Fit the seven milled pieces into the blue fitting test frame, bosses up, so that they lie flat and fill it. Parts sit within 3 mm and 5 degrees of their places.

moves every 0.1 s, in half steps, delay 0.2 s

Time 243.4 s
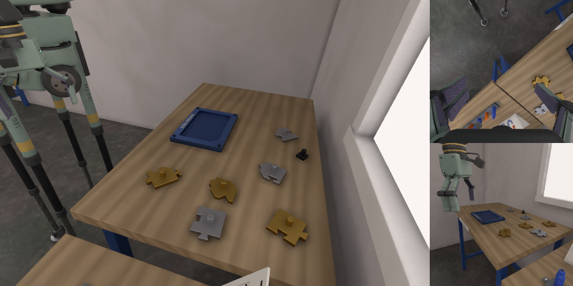C535 R403562366509600498587494549120e314533374

hold
B504498500
B515494500
B530488500
B542482500
B550479500
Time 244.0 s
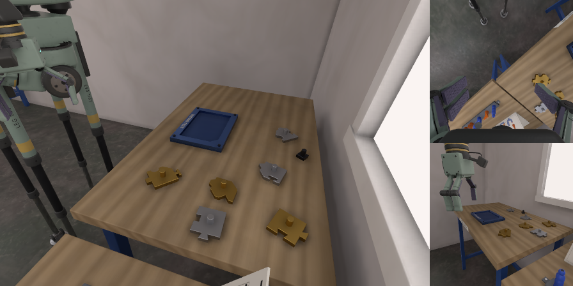C535 R407562361509600497587494549120e318533369

B552478500
B550479500
B542482500
B532487500
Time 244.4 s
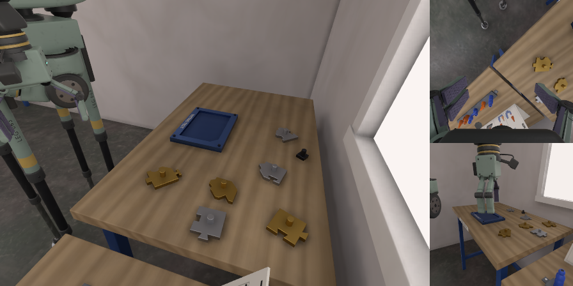C535 R422562342509600498587494549120e332533351

B516494500
hold
hold
hold
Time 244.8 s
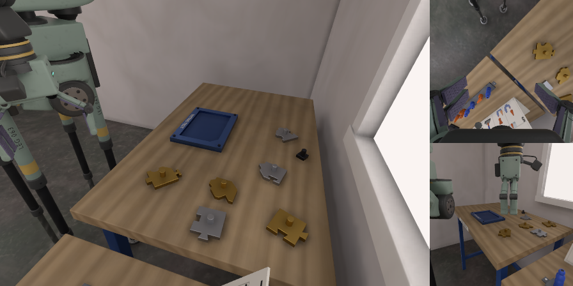C535 R428562335508600498587494549120e339533343

hold
hold
hold
R502500501500500500460
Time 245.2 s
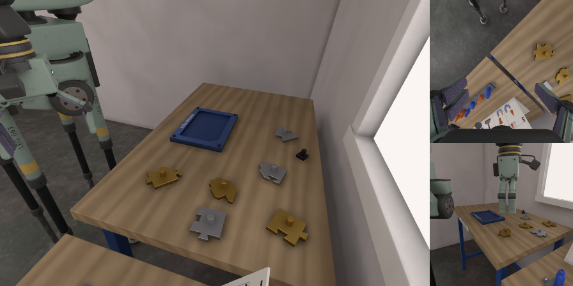C535 R428562335509600497587494549120e338533343

R509504508498504499460
R521510518496508498460
R539518532494512499460e526492481
R555528545490518498460e545494465
R566538554488522497460e563496455
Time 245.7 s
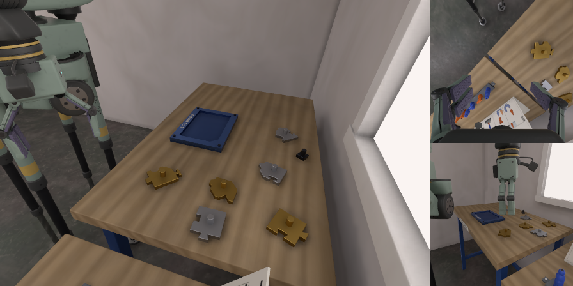C535 R432564339509599494589495545100e341532342

R569548558487524499460e579494449
R569558558489524500460e598504440
R569566558487524499467e611500443
R569568558487524499500e624498449
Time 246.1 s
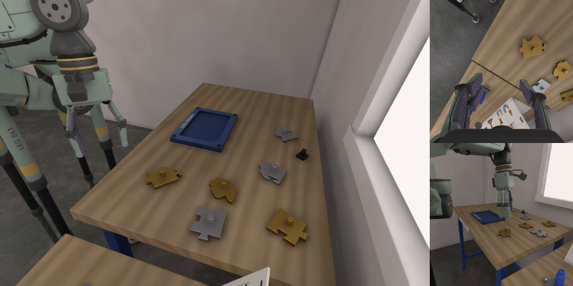C535 R446574351507598484595498530064e358530332

R567564557489522500500e635498460
R568560555489522500500e643498472
R561554550489522500500e641510480
R546542539492516499500e611510491
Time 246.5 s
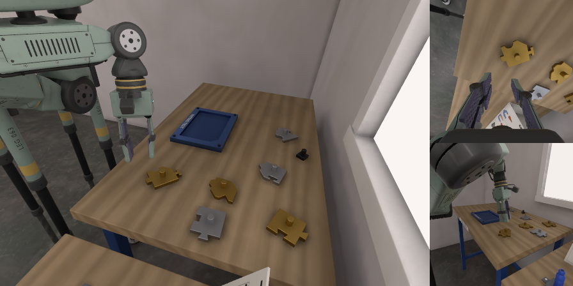C535 R460588363504597474599500513040e386529324

R530534526496510500500e570504499
R512520512498506499500
R505512504
R500506500
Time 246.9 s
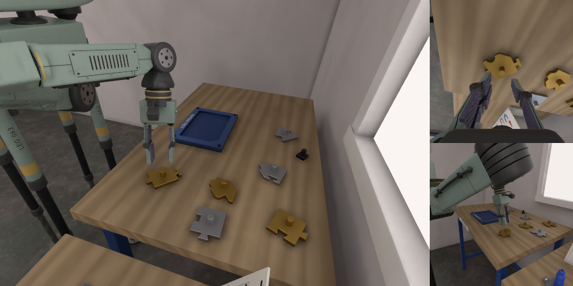C535 R467596369501595470600500504040e404530323

hold
hold
hold
hold
R499510497
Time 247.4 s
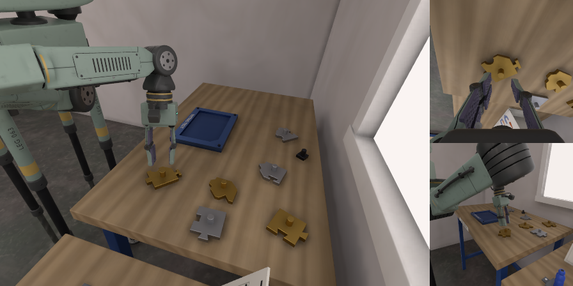C535 R467596369501595470600500504040e404531323

R499520493
R499530491
R499532491
R499528491
R499522493500500500490
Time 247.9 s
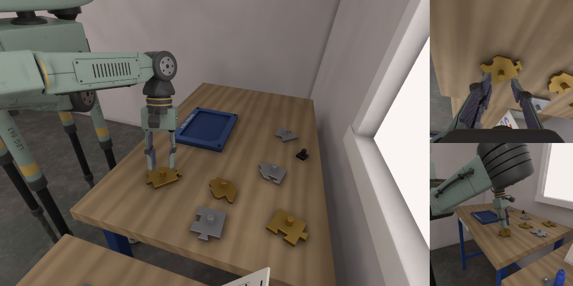C535 R467601368501595470600500504040e404533322

R500514496
R501508498
hold
hold
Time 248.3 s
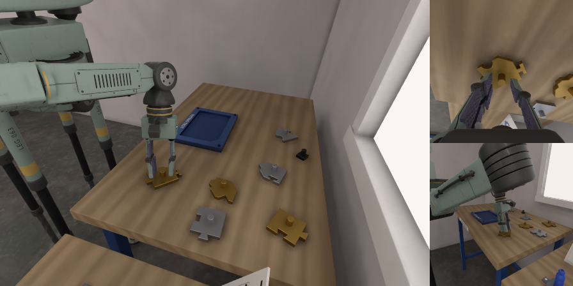C535 R467605367501595470600500504030e403534321

R500500500500500500470
hold
hold
hold
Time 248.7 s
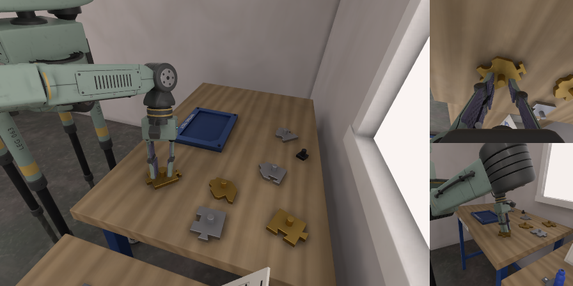C535 R467605367501595470600500504023e403534321

hold
hold
hold
hold
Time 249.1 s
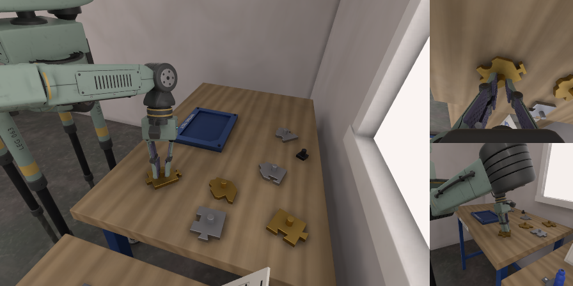C535 R467605367501595470600500504016e403534321

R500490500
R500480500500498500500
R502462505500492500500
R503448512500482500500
